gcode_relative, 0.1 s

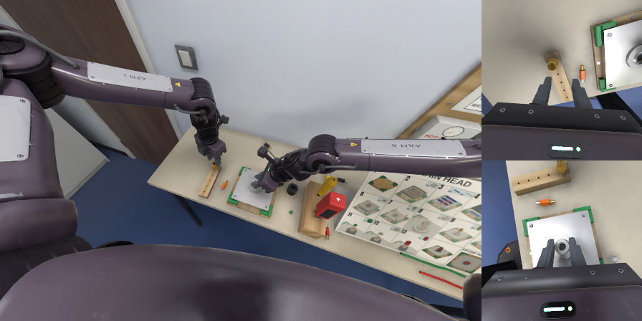R 429 1 94, 16 50 -85, 95 -31 0, 25. L 480 177 120, -1 0 -100, -52 -85 0, 36. Base. Camera 129 12 636, 58 9 -81, 16 -99 0

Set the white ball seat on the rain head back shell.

T1 G91 G1 X-0.5 Y0.1 Z-3.5 A0.0 B0.0 C0.0 S19.6
T2 G91 G1 X5.6 Y3.6 Z-8.4 A0.0 B0.0 C0.0 S32.9
